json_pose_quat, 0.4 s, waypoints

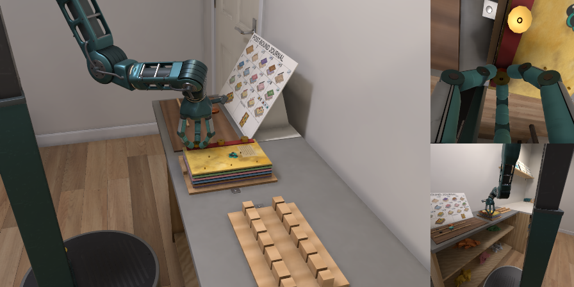R 354 -253 76, 0 0 -100, -50 -86 1, 18, tips 0 -17 152, 14 8 151, -16 9 152. Base. Camera -73 -1148 630, 42 76 -49, 88 -48 0
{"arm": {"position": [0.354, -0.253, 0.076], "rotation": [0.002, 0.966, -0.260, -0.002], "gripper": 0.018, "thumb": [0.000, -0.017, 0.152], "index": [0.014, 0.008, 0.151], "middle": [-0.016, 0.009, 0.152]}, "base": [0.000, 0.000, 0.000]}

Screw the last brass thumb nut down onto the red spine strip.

{"arm": {"position": [0.353, -0.254, 0.076], "rotation": [0.003, 0.750, -0.661, -0.001], "gripper": 0.003, "thumb": [0.000, -0.006, 0.146], "index": [0.000, 0.000, 0.144], "middle": [-0.001, 0.001, 0.143]}, "base": [0.000, 0.000, -0.001]}
